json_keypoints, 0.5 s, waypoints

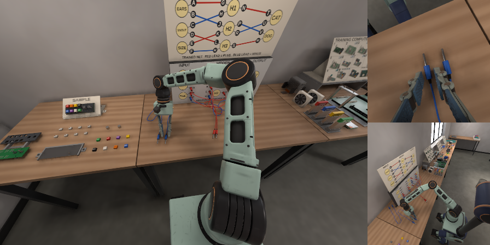R 445 174 31, -38 5 -92, 12 99 1, 26. Base. Head -7 47. Camera -1 125 592, 67 -9 -73, -13 -99 0
{"arm": {"points": [491.3, 167.2, 141.7, 442.3, 150.9, 31.0, 447.9, 196.3, 31.3]}, "base": [0.0, 0.0, 0.000], "head": [-0.127, 0.825]}

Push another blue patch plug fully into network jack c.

{"arm": {"points": [490.9, 166.5, 136.7, 443.9, 163.1, 25.9, 446.6, 182.9, 25.9]}, "base": [0.1, 0.1, 0.000], "head": [-0.127, 0.824]}
